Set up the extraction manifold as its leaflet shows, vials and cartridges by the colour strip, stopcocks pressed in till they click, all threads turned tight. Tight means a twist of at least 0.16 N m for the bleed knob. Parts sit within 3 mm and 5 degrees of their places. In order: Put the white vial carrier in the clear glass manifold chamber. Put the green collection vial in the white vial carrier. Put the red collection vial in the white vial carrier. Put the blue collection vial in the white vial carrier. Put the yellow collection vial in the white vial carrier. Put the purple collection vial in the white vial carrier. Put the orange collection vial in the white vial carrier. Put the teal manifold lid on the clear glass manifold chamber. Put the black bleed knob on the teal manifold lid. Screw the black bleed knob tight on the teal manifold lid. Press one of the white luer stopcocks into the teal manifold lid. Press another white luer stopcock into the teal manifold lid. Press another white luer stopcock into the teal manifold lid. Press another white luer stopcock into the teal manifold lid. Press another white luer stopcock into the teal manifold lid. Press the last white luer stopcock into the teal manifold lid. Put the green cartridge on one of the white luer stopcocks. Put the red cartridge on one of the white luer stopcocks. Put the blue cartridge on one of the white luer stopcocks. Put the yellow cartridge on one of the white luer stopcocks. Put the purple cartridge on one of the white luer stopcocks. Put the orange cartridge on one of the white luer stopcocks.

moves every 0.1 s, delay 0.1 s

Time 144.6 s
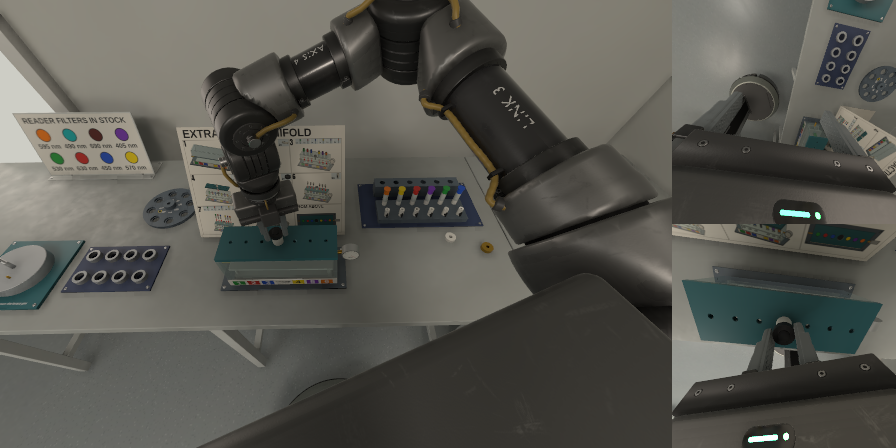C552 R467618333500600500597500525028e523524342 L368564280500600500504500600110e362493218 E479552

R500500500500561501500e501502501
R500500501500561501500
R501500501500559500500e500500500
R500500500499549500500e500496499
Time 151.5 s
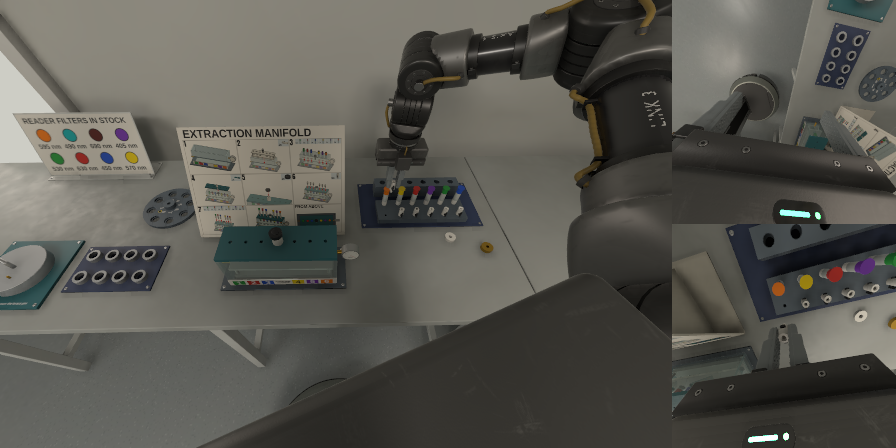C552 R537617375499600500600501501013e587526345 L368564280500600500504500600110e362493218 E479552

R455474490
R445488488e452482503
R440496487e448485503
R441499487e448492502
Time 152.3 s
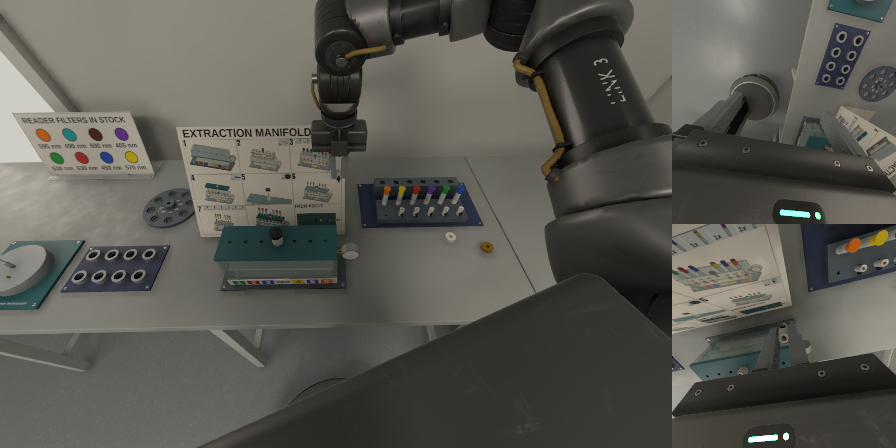C552 R499604366500600500600500501013e554516346 L368564280500600500504500600110e362493218 E479552

R444500477
R445499472
R449500469e454500486
R450500467
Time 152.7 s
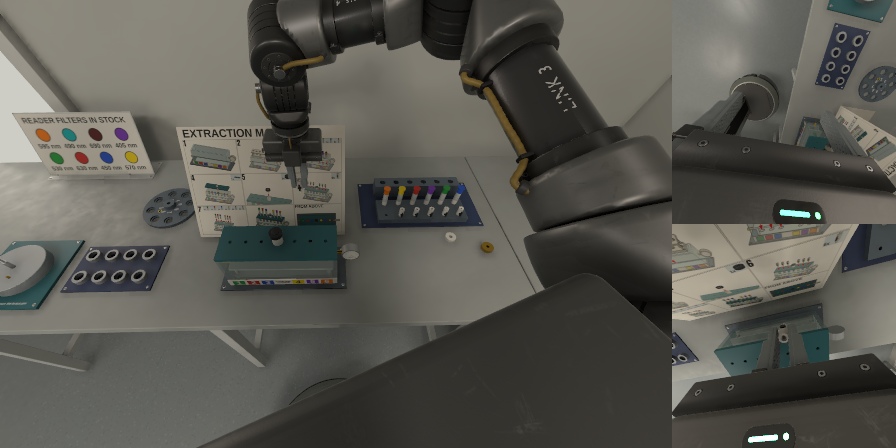C552 R477604358500600500600500501013e534517343 L368564280500600500504500600110e362493218 E479552

R450500466
R450500466
R450501466
R452508468
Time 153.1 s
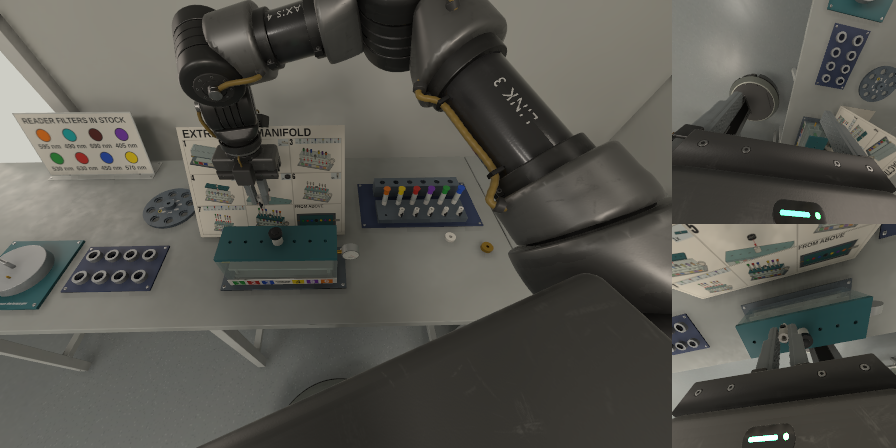C552 R457605345500600500600500501013e516518336 L368564280500600500504500600110e362493218 E479552

R457517471
R471523480
R486523491
R496516498
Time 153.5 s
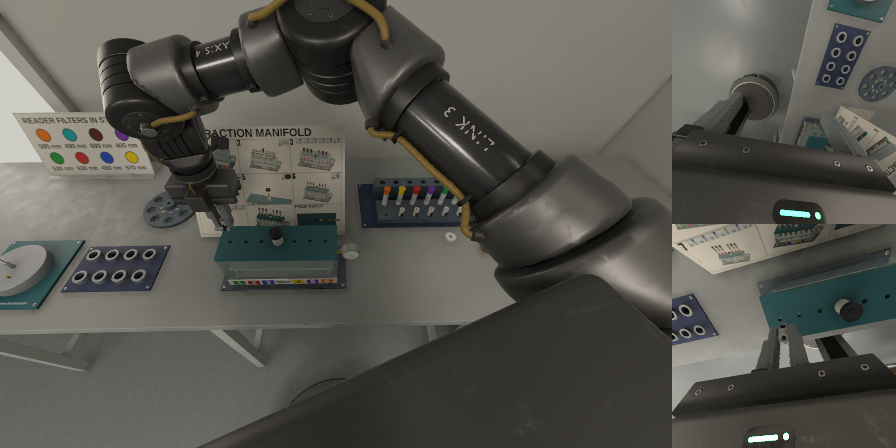C552 R441609334500600500600500501013e500524327 L368564280500600500504500600110e363493218 E479552

hold
hold
hold
hold
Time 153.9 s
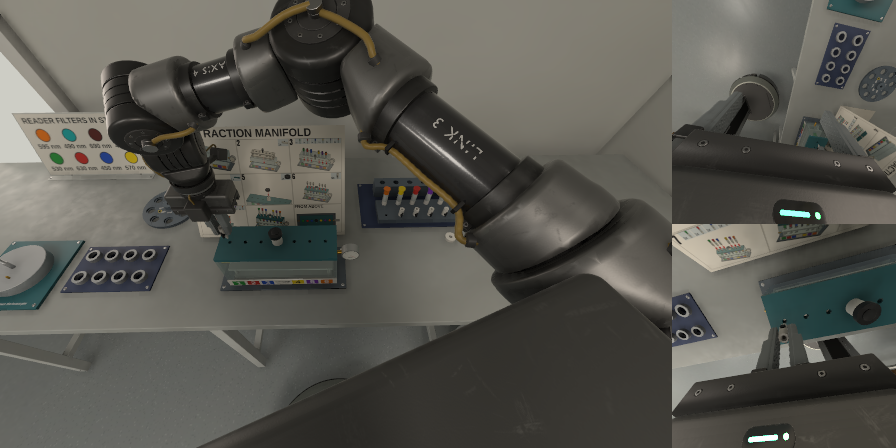C552 R439614333500600500600500501013e498527327 L368564279500600500504500600110e362493218 E479552

hold
hold
hold
R501504500
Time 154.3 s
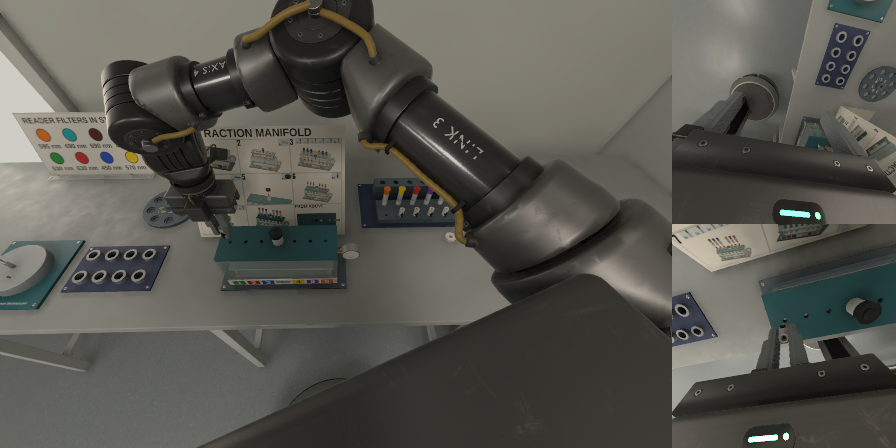C552 R439614333500600500600500501013e498527327 L368564280500600500504500600110e362493218 E479552

R501509499
R501512499
R500511500501501501500
R500511501
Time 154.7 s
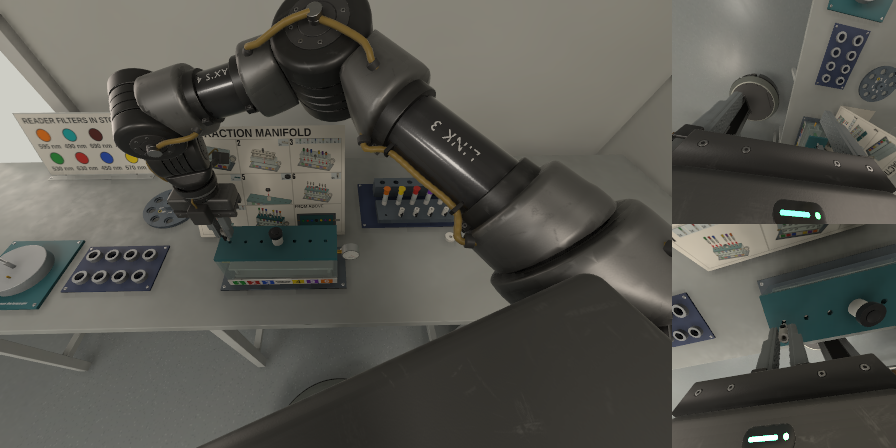C552 R439616333500600500600500501013e498529328 L368564280500600500504500600110e362493218 E479552

R500511500
R501511500
R500511500
R500511500
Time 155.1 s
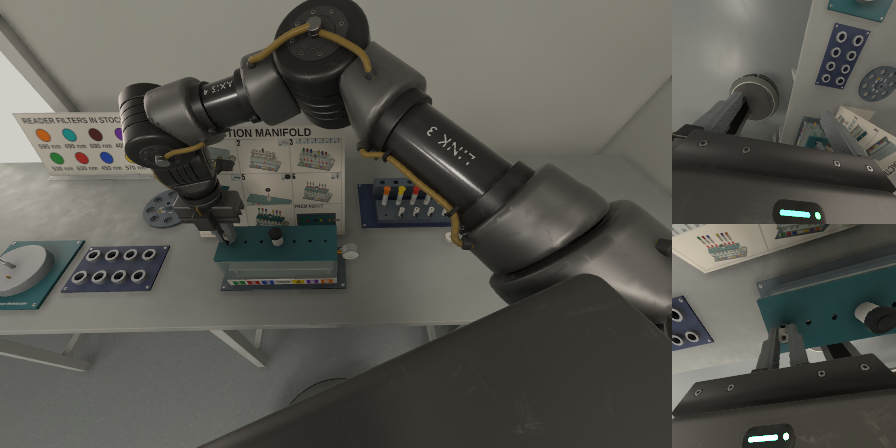C552 R439621333499600501600501500013e498532329 L368564280500600500504500600110e362493218 E479552

R500514500
R500515500
R500513500
R500506500
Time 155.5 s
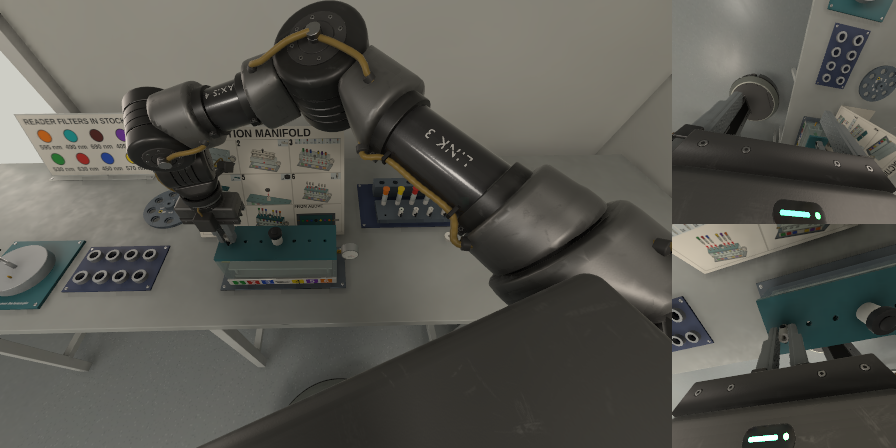C552 R439622334499600501600501500013e497532330 L368564280500600500504500600110e362493219 E479552

R500500500e499495498
R500498500e501494499
hold
hold
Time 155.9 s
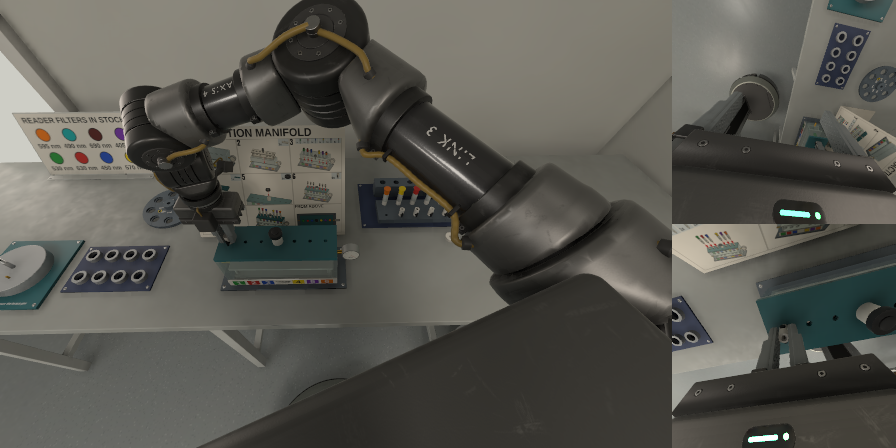C552 R439621333499600501600501500013e498531328 L368564279500600500504500600110e362493218 E479552

hold
hold
hold
R500501499
R500502499500500499510
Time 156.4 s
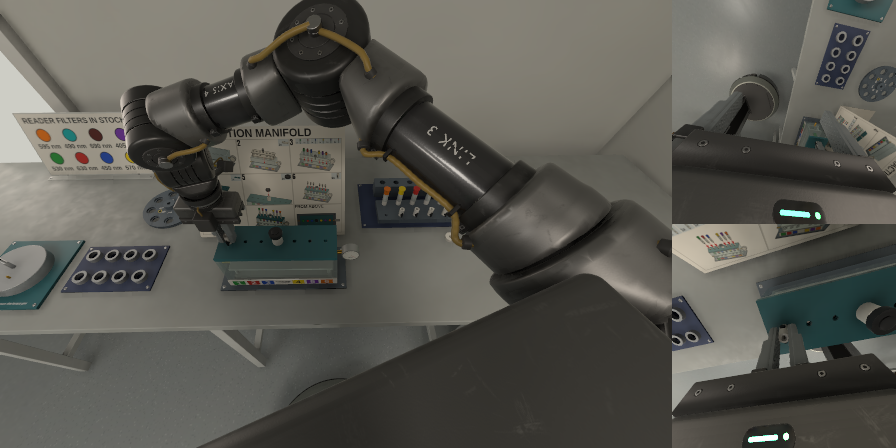C552 R439621333499600501600501500013e498531328 L368564280500600500504500600110e362493218 E479552

R500502499500500500506
hold
hold
R501498500
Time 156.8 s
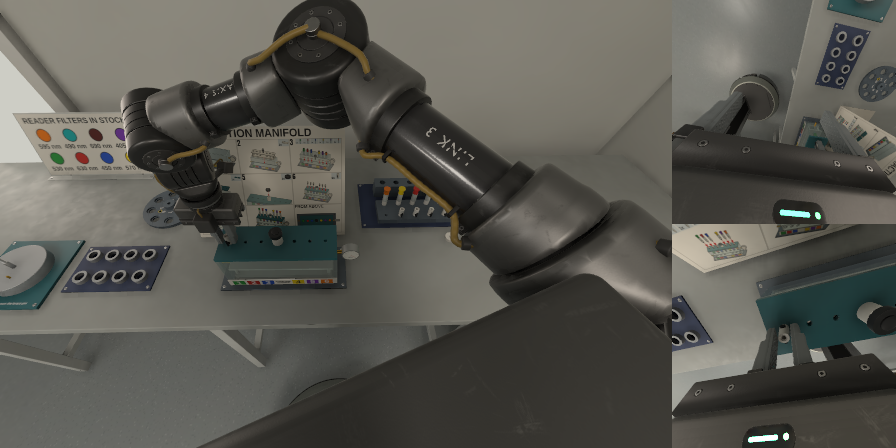C552 R439622333499600501600501500019e498531329 L368564280500600500504500600110e362493218 E479552

R501486500
R502472500500500500504
R512461504
R524460509
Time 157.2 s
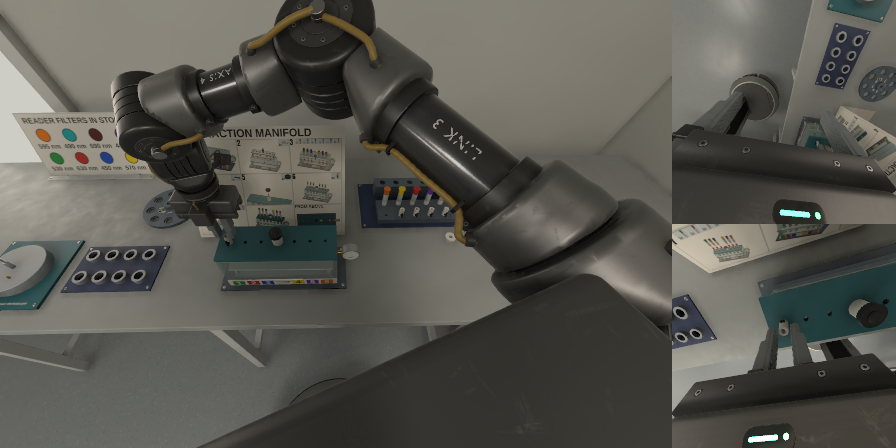C552 R439617333499600501600501500019e499528328 L368564279500600500504500600110e362493218 E479552

R541475516
R551494520499499499500
R557506523
R557509523e552499525
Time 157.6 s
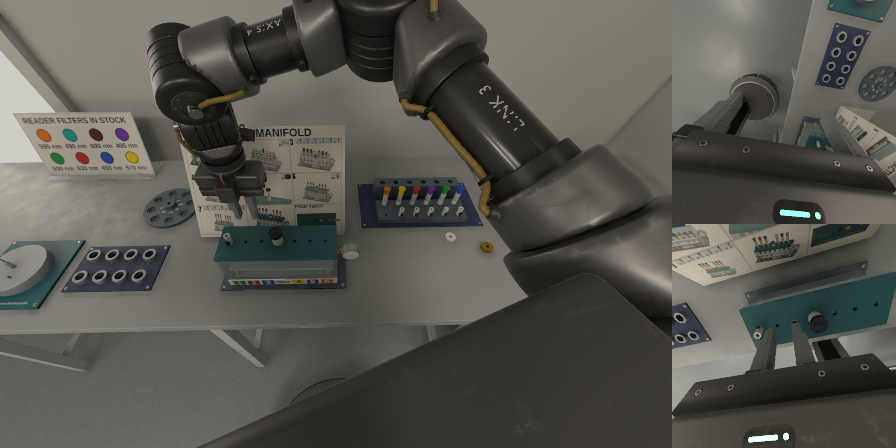C552 R455607339499600501600501501023e513520335 L368564280500600500504500600110e362493218 E479552

R558510522e554500523
R557510521e553501519
R557510521
R557510523
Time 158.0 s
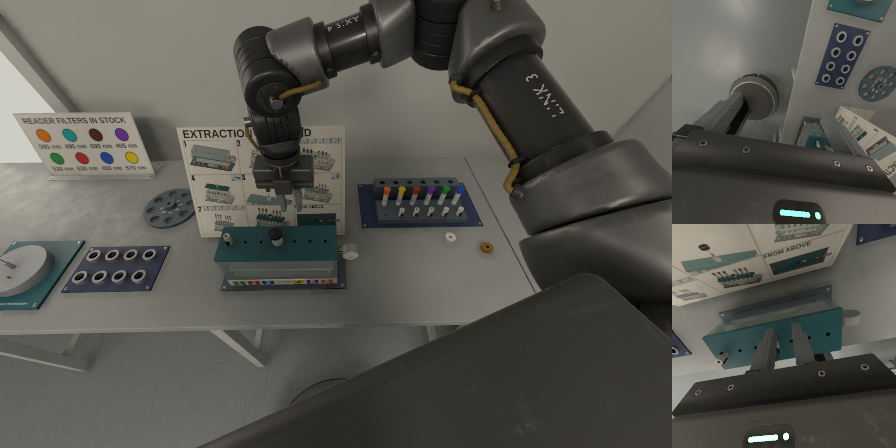C552 R478611348499600500600501501023e534520344 L368564280500600500504500600110e362493218 E479552

R557510523
R557510522
R557510522
R557509522e550504500
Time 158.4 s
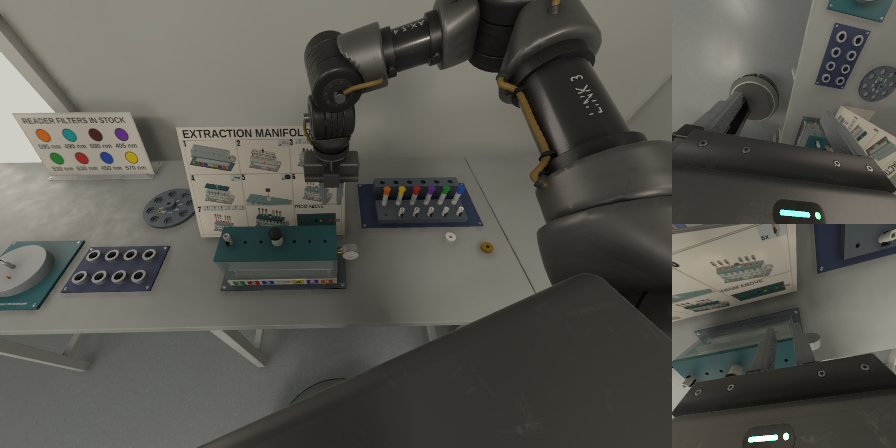C552 R500615356499600500600501501023e555523348 L368564279500600500504500600110e362493218 E479552

R557510522e548503497
R556510522
R556510522
R556510522
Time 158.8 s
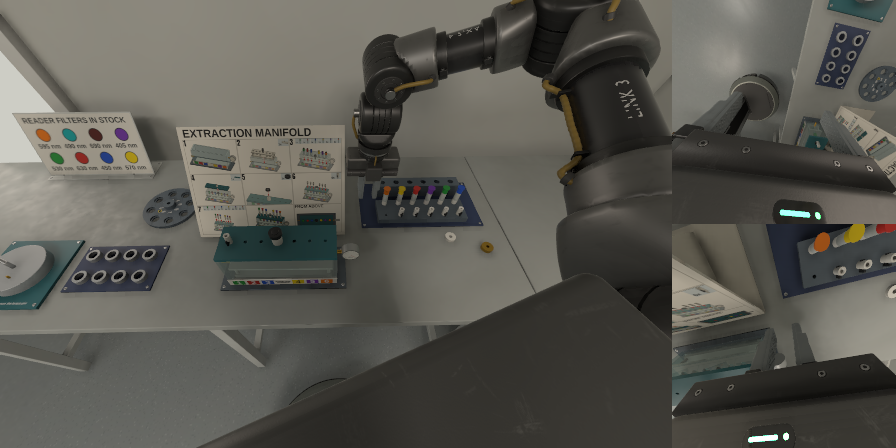C552 R523619365499600500600501501023e574524348 L368564280500600500504500600110e362493218 E479552

R556513522
R553519520
R542533516
R529544511
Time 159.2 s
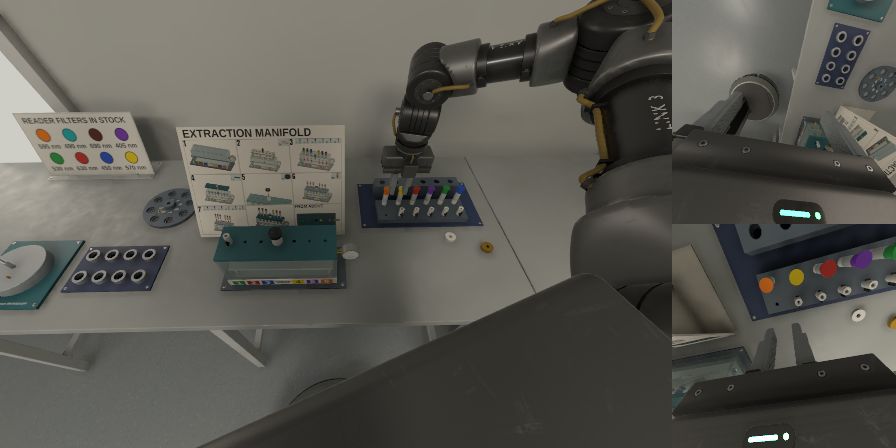C552 R544625373499600500600501501023e591529345 L368564280500600500504500600110e362493218 E479552

R514543506e504531504
R505533502
R500517500
R499506500
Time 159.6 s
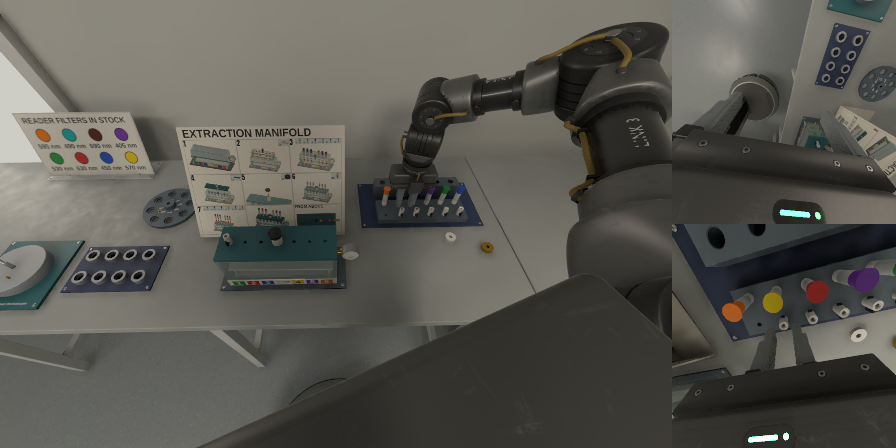C552 R549640375500600500600500501023e594540345 L368564279500600500504500600110e362493218 E479552

R499500500
hold
hold
R500506500
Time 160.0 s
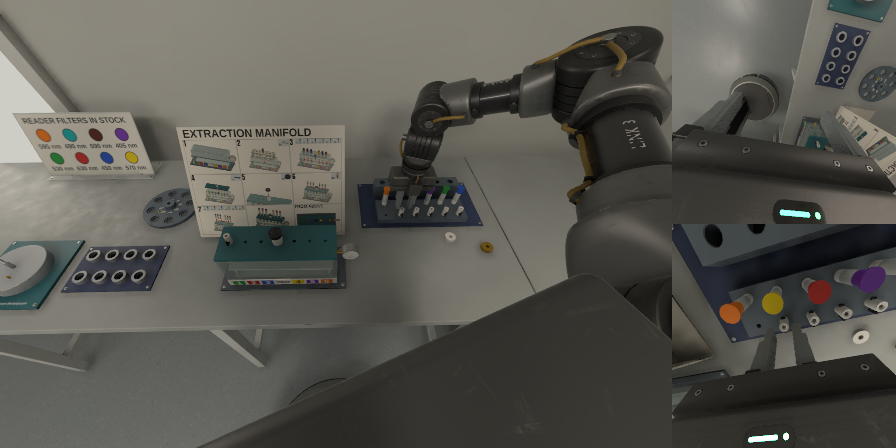C552 R549641375500600500600500501023e594541346 L368564280500600500504500600110e362493218 E479552

R500513500
R500517500
R500517500
R500511500
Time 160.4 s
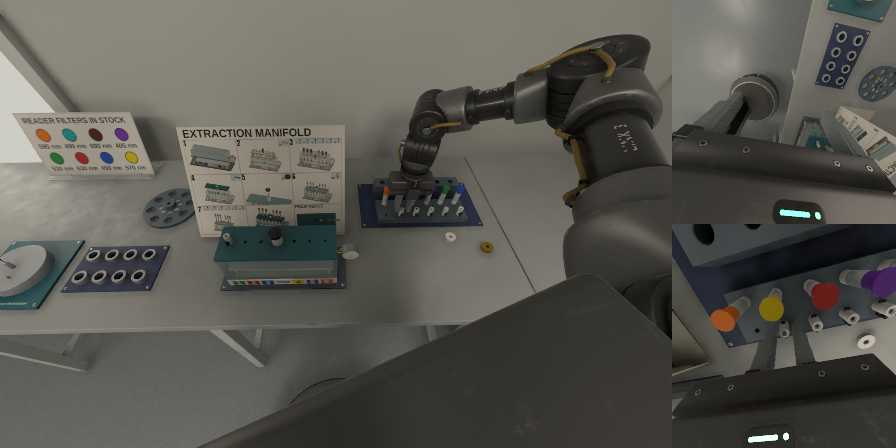C552 R549645375500600500600500501023e593544346 L368564280500600500504500600110e362493218 E479552

hold
hold
R500500499500500500477
hold
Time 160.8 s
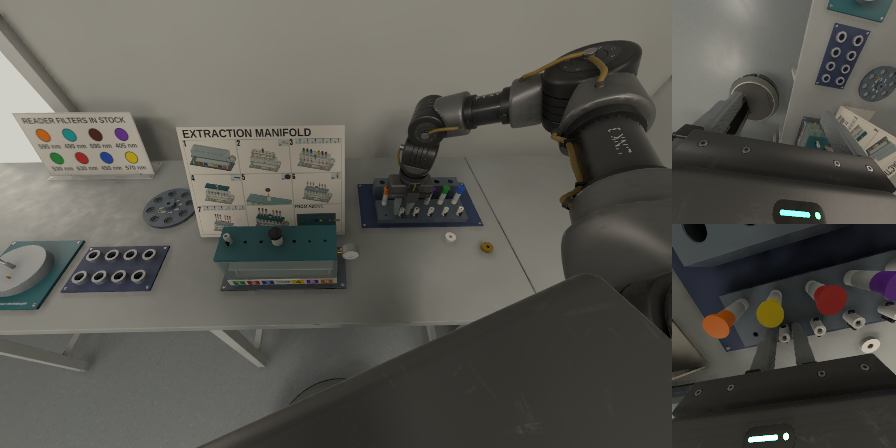C552 R549648375500600500600500501023e593546346 L368564280500600500504500600110e362493218 E479552

R500500500
hold
R500498500
R500490500
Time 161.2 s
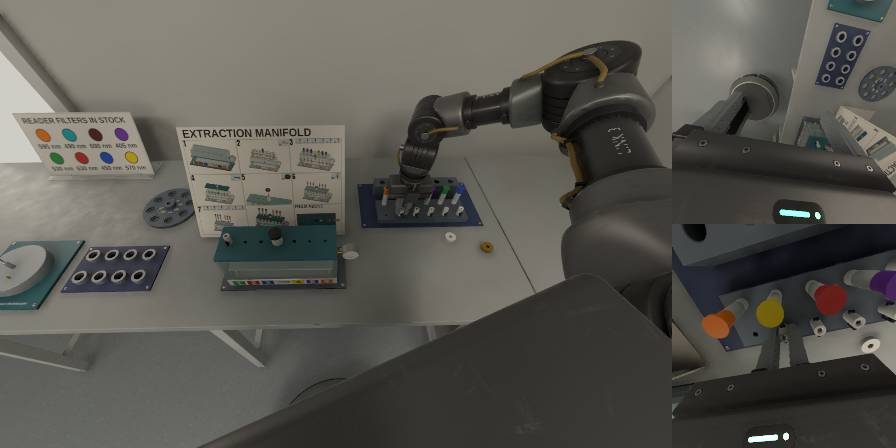C552 R549648375500600500600500501013e593546346 L368564280500600500504500600110e362493218 E479552

R500479500
R500462500
R500450499
R498442499e503466493
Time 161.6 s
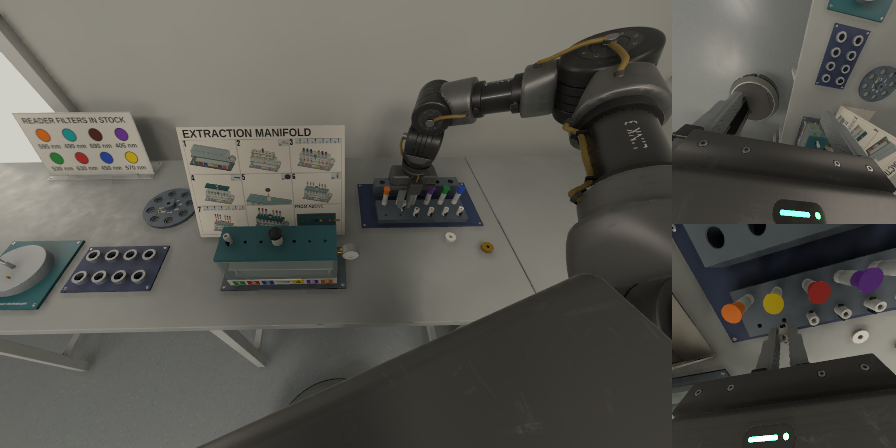C552 R549638375500600500600500501013e594541345 L368564279500600500504500600110e362493218 E479552

R493442497e499464493
R480449494
R466461490
R453475487
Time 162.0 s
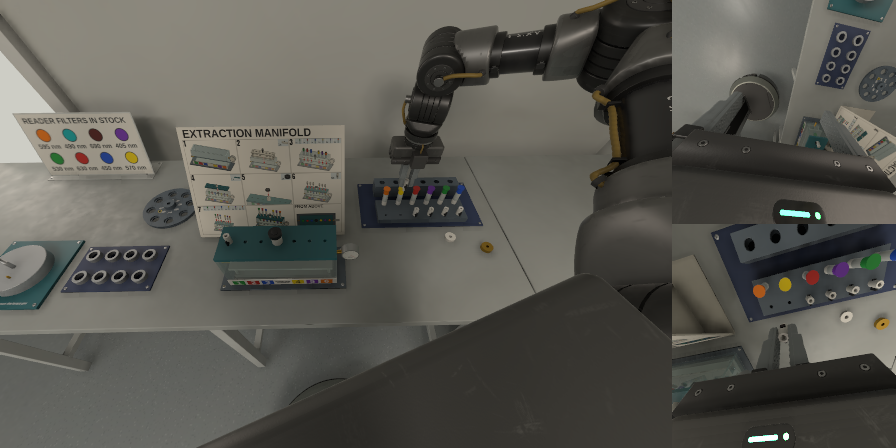C552 R546618374499600500600501501013e594528343 L368564280500600500504500600110e362493218 E479552

R446486485
R442492483e452487509
R442493483500500500500e450482505
R444493483e449485503
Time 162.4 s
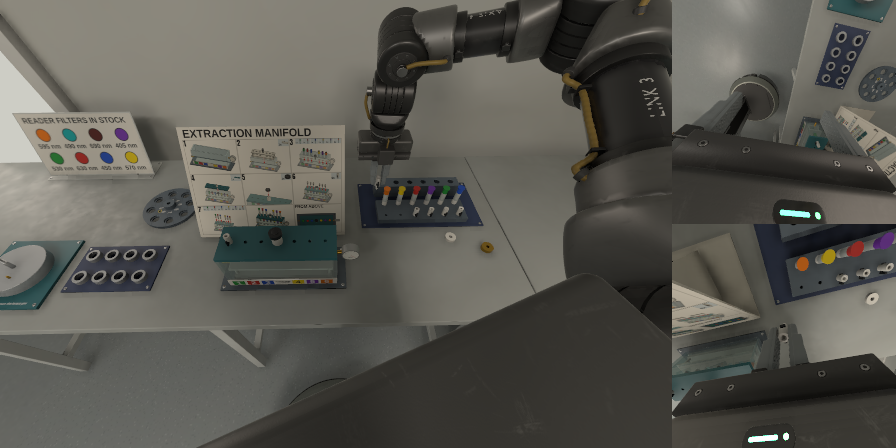C552 R523611368500600500600500501013e580523346 L368564280500600500504500600110e362493218 E479552

R443493483e450491502
R444493484
R443493484
R443493484
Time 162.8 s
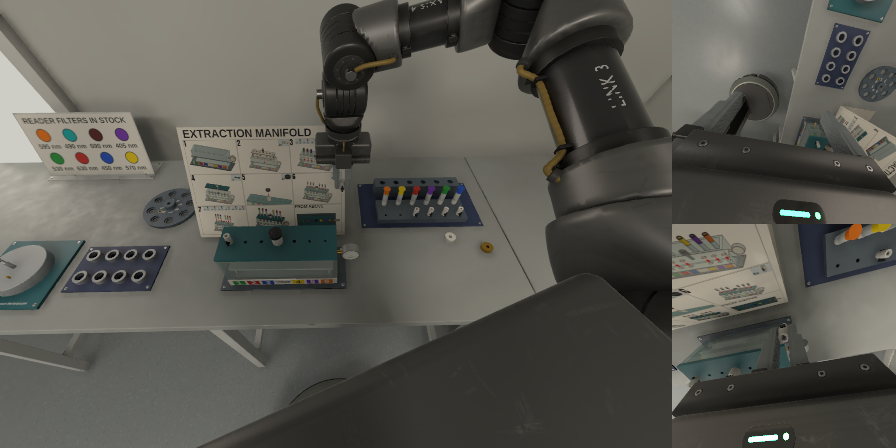C552 R501608361500600500600500501013e560518347 L368564280500600500504500600110e362493218 E479552

R443493483
R444493481
R446493480
R447493475e450494482
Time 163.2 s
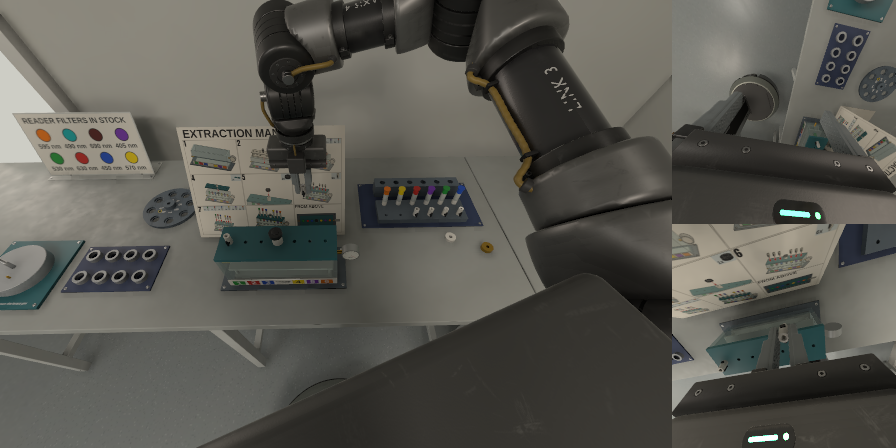C552 R479605355500600500600500501013e539518345 L368564280500600500504500600110e362493218 E479552

R450493471e452488477
R453494466e456489476
R456497462e458496477
R461510464
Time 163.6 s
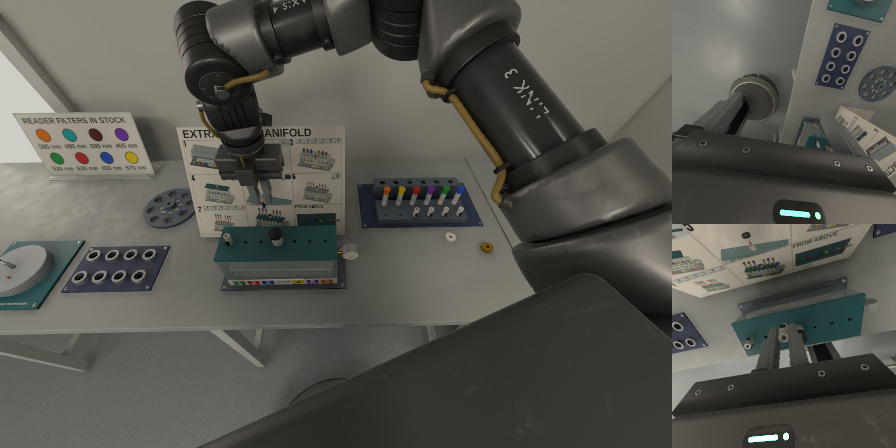C552 R459603343500600500600500501013e520515337 L368564280500600500504500600110e362493218 E479552

R469524470
R481530483
R492527493
R499517499
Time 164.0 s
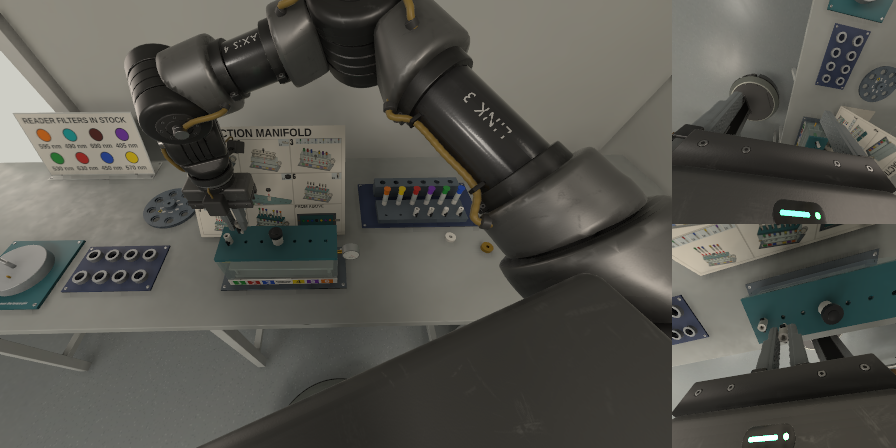C552 R448611333500600500600500501013e507520332 L368564280500600500504500600110e363493218 E479552

hold
hold
hold
hold
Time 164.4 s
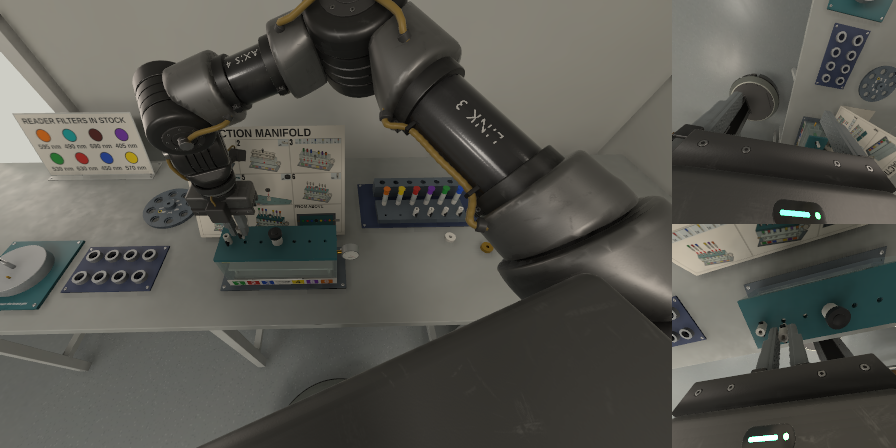C552 R448614333500600500600500501013e506523332 L368564280500600500504500600110e362493218 E479552

R500504500
R501508500
R501511499
R500511500500500501500
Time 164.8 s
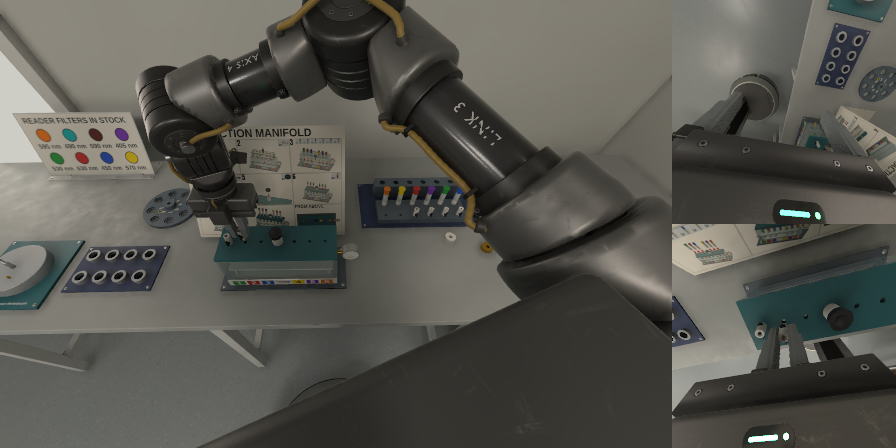C552 R448616333500600500600500501013e506524332 L368564280500600500504500600110e362493218 E479552

R500511500
R501511500
R501511500
R500511500
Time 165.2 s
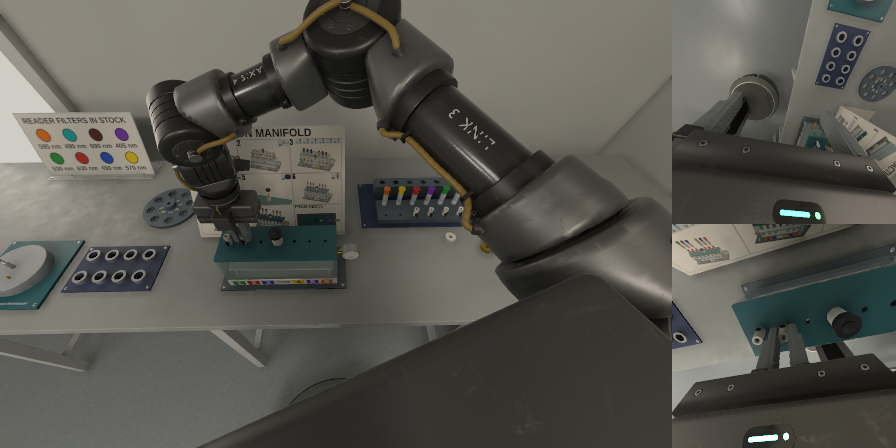C552 R448620333499600500600501501013e506527333 L368564280500600500504500600110e362493218 E479552

R500511500
R500513500
R500514500
R500513500
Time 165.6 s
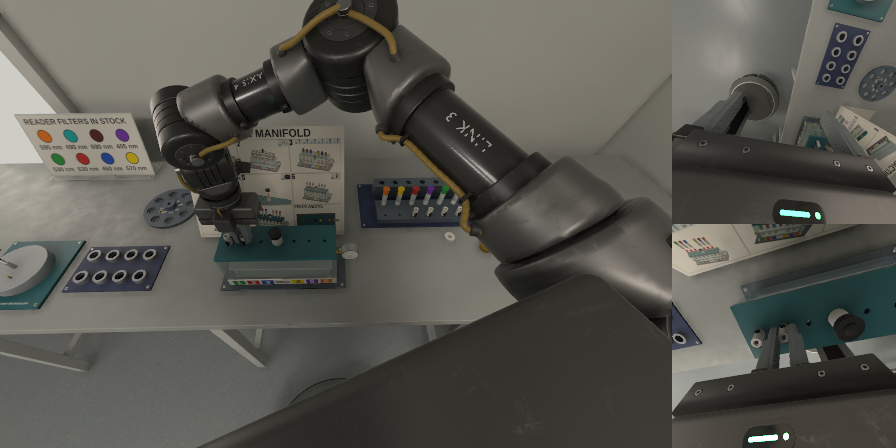C552 R447622334499600501600501501013e505529335 L368564280500600500504500600110e362493219 E479552

R500506500
R500499500
R500498500
hold
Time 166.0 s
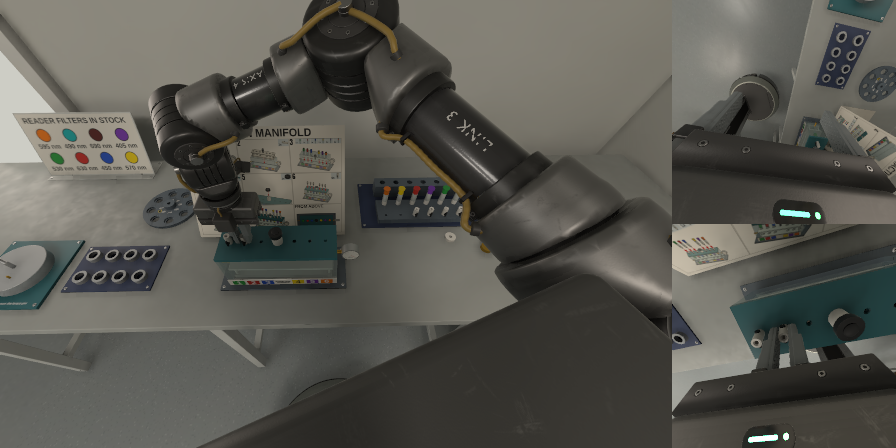C552 R448621333499600500600501501013e506528333 L368564279500600500504500600110e362493218 E479552

hold
R501498499
hold
hold
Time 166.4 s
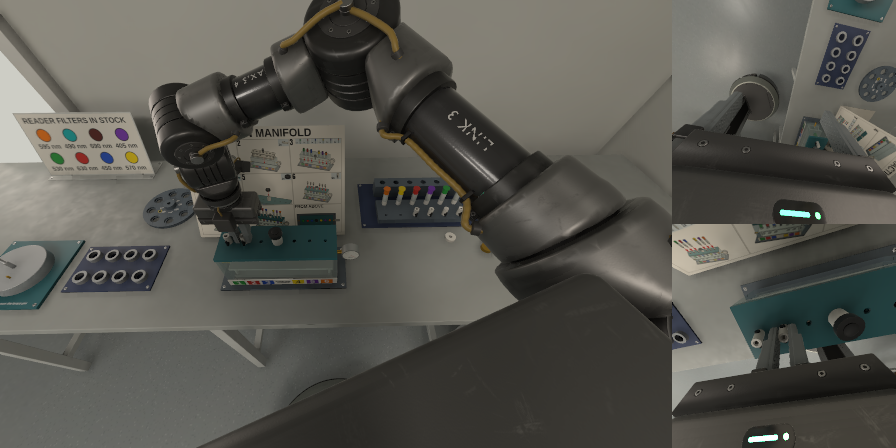C552 R448621333499600500600501501013e506528334 L368564280500600500504500600110e362493218 E479552

R500501500
R501502499500500499510
R501501498500500500506
R501501499500500500500
